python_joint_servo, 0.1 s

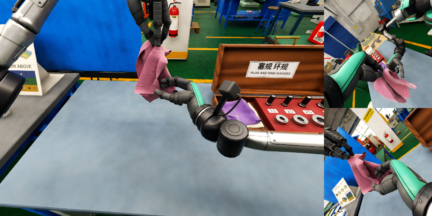R joints 88 52 -101 133 159 49 7, 481 33 202, 33 94 -8, 94 -33 0, 26, tips 15 26 124, 23 68 125, 6 67 125, -10 40 66, -22 39 59. L joints 94 26 -49 71 118 -96 -50, 508 44 324, -6 -26 -96, 24 93 -26, 0, tips 15 -38 125, 24 -50 126, 4 -48 126, -10 -43 56, -22 -42 51. Torso joints 230. Base. Head 4 36. Camera 149 6 444, 72 6 -70, 7 -100 -1
right.servo_j([1.540, 0.904, -1.768, 2.314, 2.772, 0.861, 0.124])
right.gripper.move(0.026)
right.move_thumb(0.015, 0.026, 0.124)
right.move_index(0.023, 0.068, 0.125)
right.move_middle(0.006, 0.067, 0.125)
right.move_ring(-0.010, 0.040, 0.066)
right.move_little(-0.022, 0.039, 0.059)
left.servo_j([1.634, 0.456, -0.851, 1.232, 2.055, -1.676, -0.871])
left.gripper.move(0.000)
left.move_thumb(0.015, -0.038, 0.125)
left.move_index(0.024, -0.050, 0.126)
left.move_middle(0.004, -0.048, 0.126)
left.move_ring(-0.010, -0.043, 0.056)
left.move_little(-0.022, -0.042, 0.051)
torso.move(0.230)
base.move(0.000, 0.000, 0.000)
head.move(0.071, 0.627)

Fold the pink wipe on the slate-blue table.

right.servo_j([1.538, 0.884, -1.765, 2.304, 2.778, 0.870, 0.121])
right.gripper.move(0.027)
right.move_index(0.023, 0.067, 0.125)
right.move_little(-0.021, 0.039, 0.059)
left.move_thumb(0.017, -0.060, 0.117)
left.move_index(0.021, -0.039, 0.122)
left.move_middle(0.005, -0.038, 0.120)
left.move_ring(-0.010, -0.042, 0.057)
left.move_little(-0.021, -0.042, 0.051)
